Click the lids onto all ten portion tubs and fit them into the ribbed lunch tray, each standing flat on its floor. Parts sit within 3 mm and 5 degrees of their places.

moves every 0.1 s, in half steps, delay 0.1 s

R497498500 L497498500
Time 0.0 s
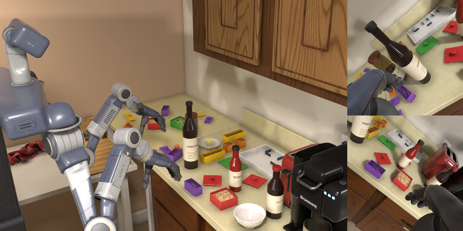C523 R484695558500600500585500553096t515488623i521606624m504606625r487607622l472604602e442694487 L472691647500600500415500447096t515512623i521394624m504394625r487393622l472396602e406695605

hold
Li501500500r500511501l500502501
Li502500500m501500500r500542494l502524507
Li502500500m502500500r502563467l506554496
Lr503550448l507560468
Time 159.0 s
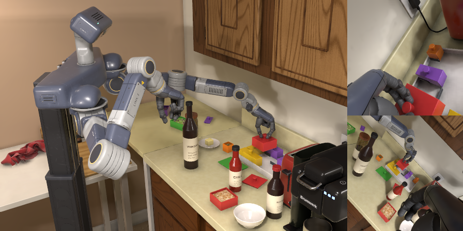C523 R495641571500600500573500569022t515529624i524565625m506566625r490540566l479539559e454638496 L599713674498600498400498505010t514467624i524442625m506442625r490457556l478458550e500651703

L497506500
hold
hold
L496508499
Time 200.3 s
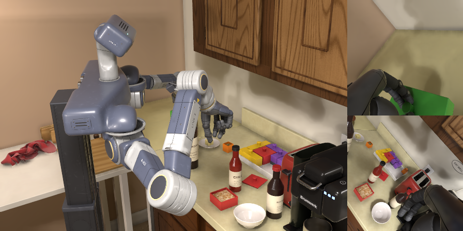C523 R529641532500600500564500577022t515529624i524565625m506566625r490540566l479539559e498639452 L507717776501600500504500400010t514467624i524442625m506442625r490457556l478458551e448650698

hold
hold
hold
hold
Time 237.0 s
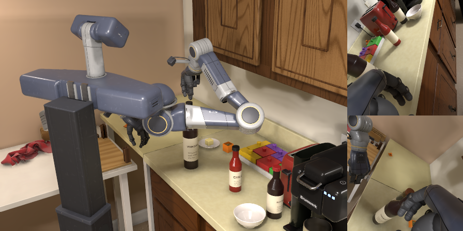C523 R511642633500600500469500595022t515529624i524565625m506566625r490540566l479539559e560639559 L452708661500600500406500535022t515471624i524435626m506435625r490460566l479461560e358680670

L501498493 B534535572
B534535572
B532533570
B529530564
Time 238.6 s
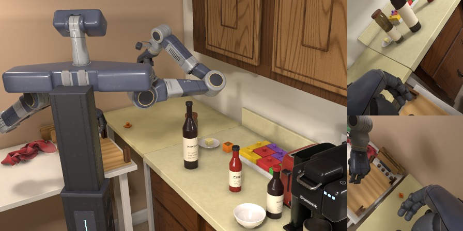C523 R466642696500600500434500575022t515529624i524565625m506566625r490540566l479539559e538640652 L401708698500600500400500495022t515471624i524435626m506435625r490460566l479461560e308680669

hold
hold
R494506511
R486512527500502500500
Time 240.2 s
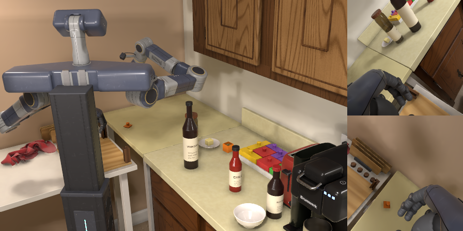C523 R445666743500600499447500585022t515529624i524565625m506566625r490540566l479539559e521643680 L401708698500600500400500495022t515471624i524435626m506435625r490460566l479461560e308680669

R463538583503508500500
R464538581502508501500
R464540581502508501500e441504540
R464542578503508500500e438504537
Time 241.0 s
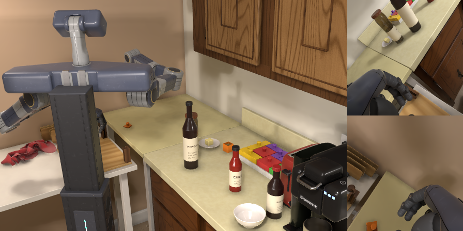C523 R430688778500600499457501590022t515529624i524565625m506566625r490540566l479539559e496647697 L401708698500600500400500495022t515471624i524435626m506435625r490460566l479461560e308681669

R491594524e469538504
R495596516502502501500e473540499
R495598509e474544497
R499598504
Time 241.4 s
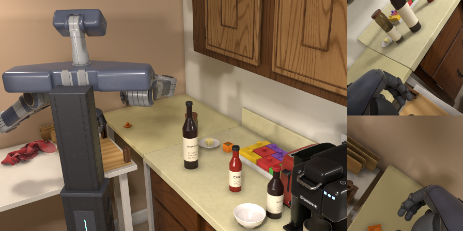C523 R427709784500600499458501591022t515529624i524565625m506566625r490540566l479539559e488656699 L401708698500600500400500495022t515471624i524435626m506435625r490460566l479461560e308680669

R500582503
R500566500
R500548497
R502532497
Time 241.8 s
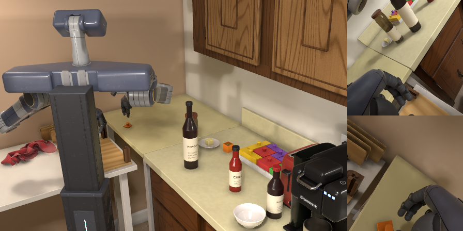C523 R427726784500600499458500591022t515529624i524565625m506566625r490540566l479539559e484664697 L401708698500600500400500495022t515471624i524435626m506435625r490460566l479461560e308681669

R502514497
hold
R500498497
hold
R500500497500502500500t500497500i500504500m500503500
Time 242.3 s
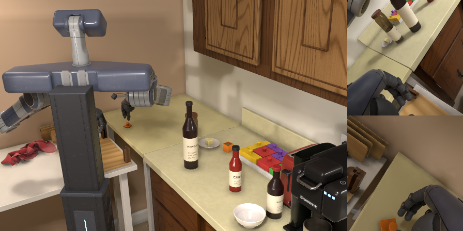C523 R427730785500600500458500591022t515529624i524565625m506566625r490540566l479539559e482667697 L401708698500600500400500495022t515471624i524435626m506435625r490460566l479461560e308681669

R500510497
R500522497m500502500
R501528496
R501526496
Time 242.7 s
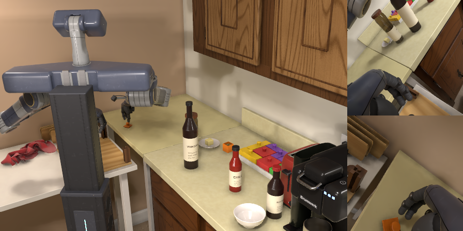C523 R427733785500600500459500591028t515526624i524569625m506568625r490540566l479539559e481668697 L401708698500600500400500495022t515471624i524435626m506435625r490460566l479461560e308681669

R502520497
R502514497
R502508497
R500504497
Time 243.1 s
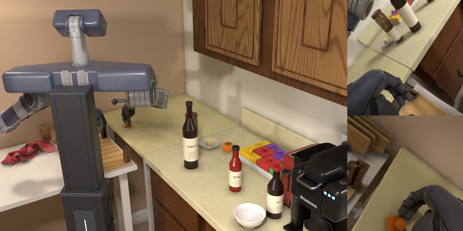C523 R427738785500600500459500591028t515526624i524569625m506568625r490540566l479539559e479670696 L401708698500600500400500495022t515471624i524435626m506435625r490460566l479461560e308681669

hold
hold
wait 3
R504496495
hold
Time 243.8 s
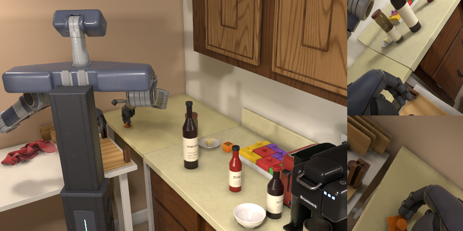C523 R427738785500600500459500591028t515526624i524569625m506568625r490540566l479539559e479670696 L401708698500600500400500495022t515471624i524435626m506435625r490460566l479461560e308681669

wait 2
Rt500506500i500495500m500495500
hold
Rt500506500i499495500m500495500
Rt500505500i499495500m500495500
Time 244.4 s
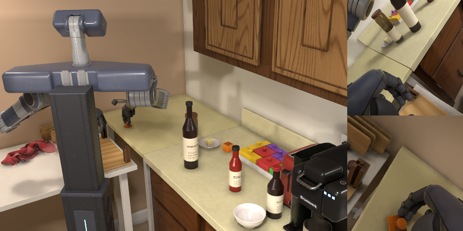C523 R427738784500600500459500591020t515530625i524565625m506565625r490540566l479539559e479670696 L401708698500600500400500495022t515471624i524435626m506435625r490460566l479461560e308681669

Rt500504500i500495500m500495500
Rt501500500i500499500m500497500
Rt501505498i500499499m500499499
Rt501510497i499497499m500497498r500500497l500501498
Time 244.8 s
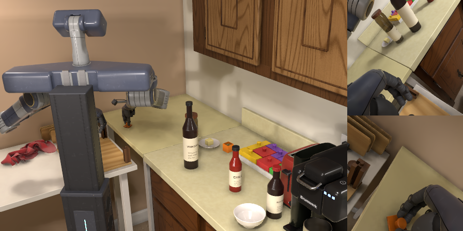C523 R427738784500600500459500591015t515532625i524562626m506561626r490540566l479539559e479670696 L401708698500600500400500495022t515471624i524435626m506435625r490460566l479461560e308681669

Rt501511497i499496499l500500497
Rt500508498r500500497
R500494497r500500497l501500498
R500486497r500500497l501501498e501486506
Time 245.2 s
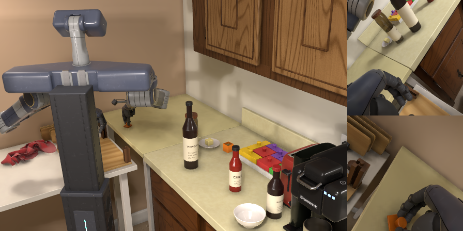C523 R427738784500600500459500591013t515534624i524562626m507561625r490540563l479539557e479670696 L401708698500600500400500495022t515471624i524435626m506435625r490460566l479461560e308681669

R502468497r500500497l501501498e509480507
R504448495500502500500r500500497l500500498
R505428491500504500500
R510410485500506500500r500501498l500500498
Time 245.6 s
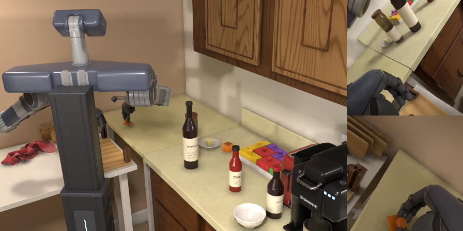C523 R427731784500600500460500592013t515534624i524562626m507561625r490540560l479540554e482667697 L401708698500600500400500495022t515471624i524435626m506435625r490460566l479461560e308680669

R516402477500510500500t501509497i499495498m499496498l500501498
R522400472500514500500t501510497i499494498m499495498r499501498e544458499
R526404467498516499500t501511497r499501498l500501499e542452498
R528408464498516499500l500501499e539456495
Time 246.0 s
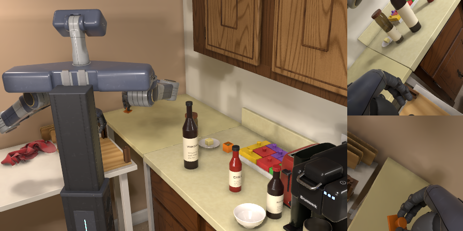C523 R430711780500600501467499594013t515534624i523562625m506561625r490541558l479541552e492659696 L401708698500600500400500495022t515471624i524435626m506435625r490460566l479461560e308680669

R531410461498516499500r500501499e537460491
R536412457499518502500i499494498r500502499e540460488
R541416454499518502500e540462485
R545420452498518499500e540462481
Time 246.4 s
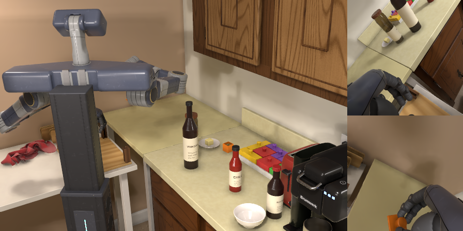C523 R437691772500600500479500598012t515534624i524562625m506561625r490542556l478542551e502650694 L401708698500600500400500495022t515471624i524435626m506435625r490460566l479461560e308680669

R549422450498518499500e540462478
R554428448497516500500e540464475
R559432447497516500500
R566440445497514500500
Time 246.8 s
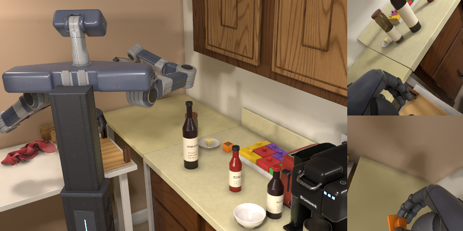C523 R448674762500600500493500600012t515534624i524562625m506560625r490543556l478542551e512641689 L401708698500600500400500495022t515471624i524435626m506435625r490460566l479461560e308681669

R570448443499510502500
R576456442499508502500e553486445
R581466442498508499500
R586476443
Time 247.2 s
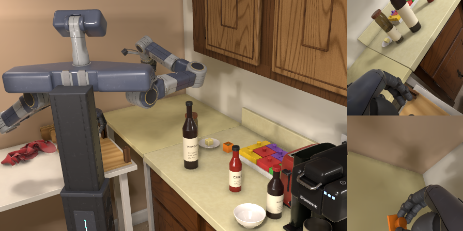C523 R463663750500600500502500600012t515534624i524562625m506560625r490543556l478542551e523637678 L401708698500600500400500495022t515471624i524435626m506435625r490460566l479461560e308681669

R586486445497502500500
R588496447497502500500e546514422
R589508448500502500500
R588518449500502500500
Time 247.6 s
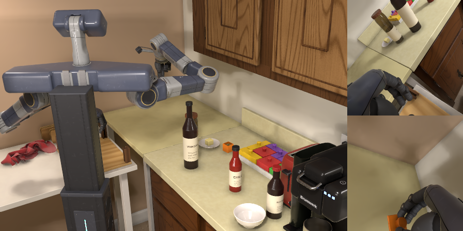C523 R483660738500600499505501600012t515534624i524562625m506560625r490543556l478542551e534640662 L401708698500600500400500495022t515471624i524435626m506435625r490460566l479461560e308681669

R585528453497504500500
R583538456498506499500e516540421
R579548458500506500500e508542422
R574554461500506500500t500510496e502548423
